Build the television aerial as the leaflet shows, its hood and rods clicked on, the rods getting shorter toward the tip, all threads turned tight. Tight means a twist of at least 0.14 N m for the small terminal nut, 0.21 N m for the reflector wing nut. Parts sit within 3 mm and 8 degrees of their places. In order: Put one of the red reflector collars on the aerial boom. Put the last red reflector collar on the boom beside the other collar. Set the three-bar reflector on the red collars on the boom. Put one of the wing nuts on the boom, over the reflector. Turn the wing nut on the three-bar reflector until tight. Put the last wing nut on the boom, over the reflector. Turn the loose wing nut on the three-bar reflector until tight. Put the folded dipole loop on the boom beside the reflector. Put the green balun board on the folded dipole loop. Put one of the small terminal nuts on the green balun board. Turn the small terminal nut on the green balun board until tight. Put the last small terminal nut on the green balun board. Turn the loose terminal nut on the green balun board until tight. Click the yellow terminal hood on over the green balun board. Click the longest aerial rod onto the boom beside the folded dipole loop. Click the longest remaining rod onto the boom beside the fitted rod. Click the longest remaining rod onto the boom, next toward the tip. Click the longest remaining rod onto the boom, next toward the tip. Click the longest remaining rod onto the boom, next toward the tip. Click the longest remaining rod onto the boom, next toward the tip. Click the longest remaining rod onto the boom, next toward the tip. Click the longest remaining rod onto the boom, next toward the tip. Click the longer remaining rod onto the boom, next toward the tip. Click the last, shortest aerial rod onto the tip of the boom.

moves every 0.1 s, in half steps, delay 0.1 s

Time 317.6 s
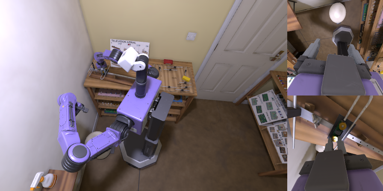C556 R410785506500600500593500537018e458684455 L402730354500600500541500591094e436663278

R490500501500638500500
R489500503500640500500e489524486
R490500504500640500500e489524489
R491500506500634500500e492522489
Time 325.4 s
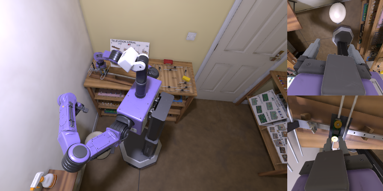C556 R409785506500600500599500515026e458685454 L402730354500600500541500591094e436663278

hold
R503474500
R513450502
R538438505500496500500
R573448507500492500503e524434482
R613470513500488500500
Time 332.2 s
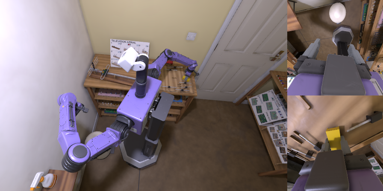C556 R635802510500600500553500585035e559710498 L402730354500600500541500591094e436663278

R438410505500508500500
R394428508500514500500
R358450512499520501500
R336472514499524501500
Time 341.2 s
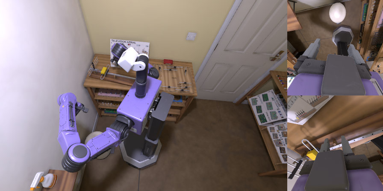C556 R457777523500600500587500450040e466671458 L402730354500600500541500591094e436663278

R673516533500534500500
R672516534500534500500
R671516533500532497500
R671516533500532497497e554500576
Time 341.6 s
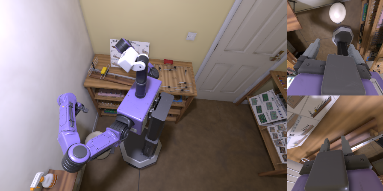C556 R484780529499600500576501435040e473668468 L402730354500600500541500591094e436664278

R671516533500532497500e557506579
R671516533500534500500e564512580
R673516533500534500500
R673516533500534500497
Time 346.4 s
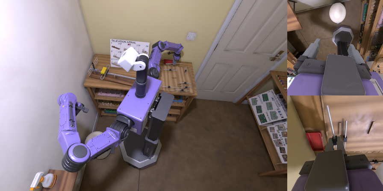C556 R599786552500600501510501400015e541698505 L402730354500600500541500591094e436663278

R345436461499466501500e355408479
R341440459497466503500e361416465
R342440458497464503500e368422453
R341442459496464501500
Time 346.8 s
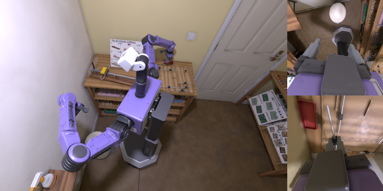C556 R576776546501600501527501404015e518683503 L402730354500600500541500591094e436663278

R341446459497464500500
R338454459497466500500
R335462459499466501500e390452415
R335472459499466501500e397462411
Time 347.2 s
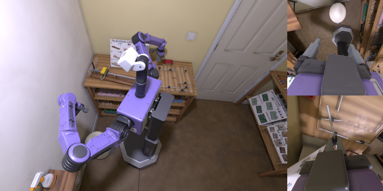C556 R548767539501600501546501411015e494670489 L402730354500600500541500591094e436663278

R334482458499464501500e404470406
R332492459499464501500e412478407
R331500458497464500500e421486407
R331506458497466500500e429492407
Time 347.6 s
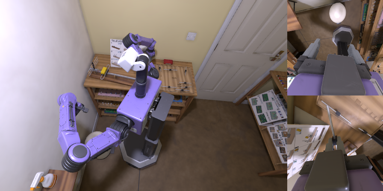C556 R525764534500600501560501420015e483666478 L402730354500600500541500591094e436663278

R331510458497466500500e438498410
R332510459499466501500e445502411
R332510459499464501500e452506416
R331510458499464501500e457510419
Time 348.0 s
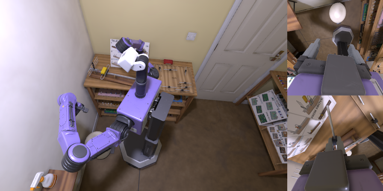C556 R496766527501600501576500434015e470666460 L402730354500600500541500591094e436663278

R331510458499464501500e463514424
R331510458499466501500e478504440
R331510458499466501500e498488463
R330510459499466501500e510478482
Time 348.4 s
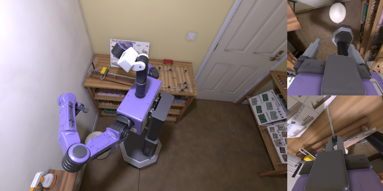C556 R473767521501600500585499448015e466668451 L402730354500600500541500591094e436663278

R331510460500464503500e511482497
R331508460500464503500e500500497
R334512460500466503500e491512506
R349532462500470503500e480534511
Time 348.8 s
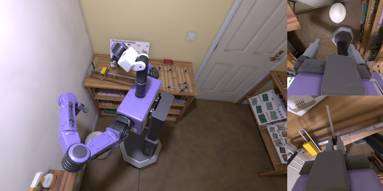C556 R447769515501600500594499465015e466665449 L402730354500600500541500591094e436663278

R372556468500476503500
R413572479
R451574489500492500500
R479558495
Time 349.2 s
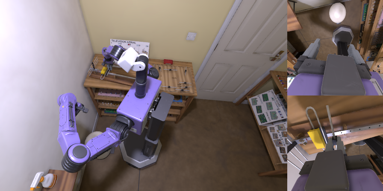C556 R428777510500600500597500477015e463672451 L402730354500600500541500591094e436664278

R493538498
R497520500
hold
hold
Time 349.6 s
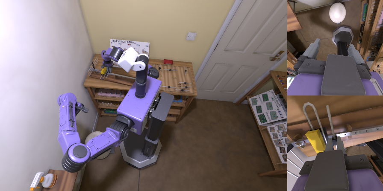C556 R426783510500600500598500478015e460677453 L402730354500600500541500591094e436664278

R500500500
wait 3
R501504499
R501510499
R501514499
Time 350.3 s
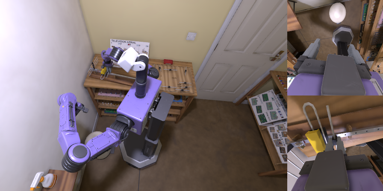C556 R426783510500600500597500478015e460677453 L402730354500600500541500591094e436663278

R501516501
R501516501
R500516500
R500518500
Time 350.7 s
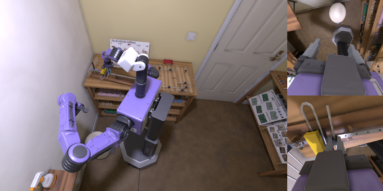C556 R426786510501600500597499478015e460679453 L402730354500600500541500591094e436663278

R500518500
R500518500
R500516500
R500512500
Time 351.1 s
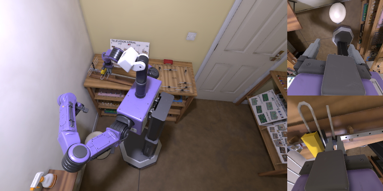C556 R426788510501600500597499478015e459680454 L402730354500600500541500591094e436664278

hold
hold
hold
R500512500
R500518500
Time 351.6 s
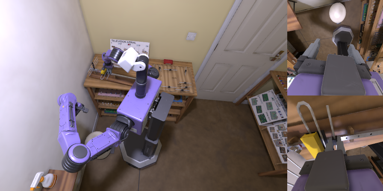C556 R426789510500600500598500478015e459681454 L402730354500600500541500591094e436663278

R500522500
R500524500
hold
hold
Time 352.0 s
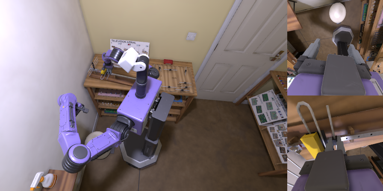C556 R426790510500600500597500478015e459681455 L402730353500600500541500591094e436663278

R501514499500500500500
R501506499
R501502499
R501498499
R501496499
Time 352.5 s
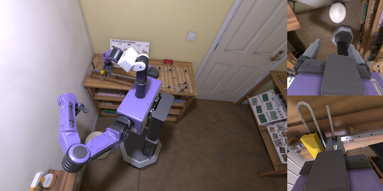C556 R426790510500600500598500478015e459681455 L402730354500600500541500591094e436664278

hold
hold
hold
R500496500500500500511
hold
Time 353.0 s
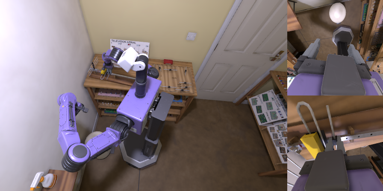C556 R426789510500600500598500478023e460680455 L402730354500600500541500591094e436663278

hold
hold
hold
hold
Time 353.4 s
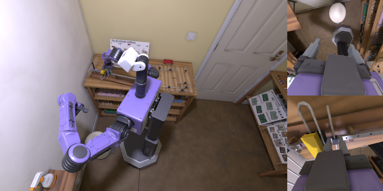C556 R426789510500600500598500478026e460680455 L402730354500600500541500591094e436663278

hold
R504472499
R513446502
R541436508e520450486
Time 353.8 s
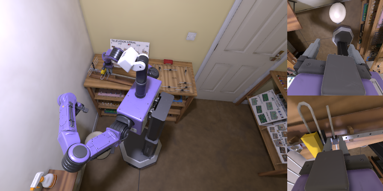C556 R426787510500600500598500478026e460680454 L402730354500600500541500591094e436664278

R578448517e526446495
R618472527499498499500e534448512
R646492536e541452530
R665508541499496499500e546458547
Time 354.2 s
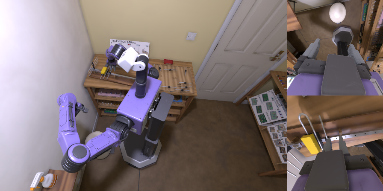C556 R438780513500600500598500478026e463672453 L402730353500600500541500591094e436663278

R672514540500496500500e551464556
R675516540500496500500
R673514538500496500500
R675514540500496497500
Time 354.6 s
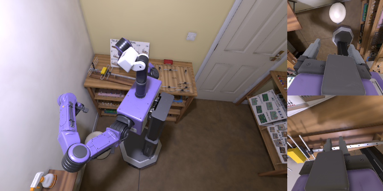C556 R468782520499600500598501481026e474664465 L402730354500600500541500591094e436664278

R675516540500496497500
R675516540500496497500
R675516540500496500500e584498578
R675516540500496500500e589504575
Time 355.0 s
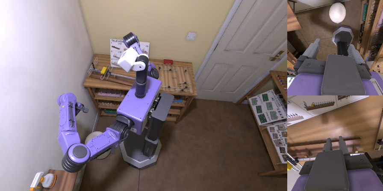C556 R492784526500600500598500483026e483662474 L402730354500600500541500591094e436664278

R675516540501496499503
R676516541501496499500
R673516541501496499500
R668518538500496497500
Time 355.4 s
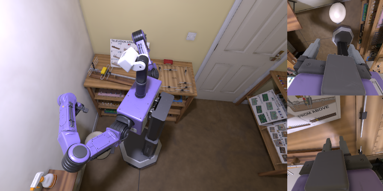C556 R519786533499600500599501485029e498663486 L402730354500600500541500591094e436664278

R651522535500496497500
R614532526
R572538517501498499500
R537534509
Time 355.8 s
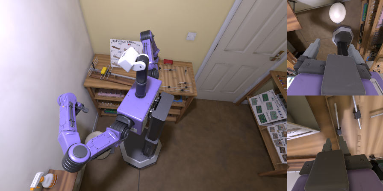C556 R542790538500600500599500487029e513668494 L402730354500600500541500591094e436664278

R515524504
hold
R501506501500500500500
hold
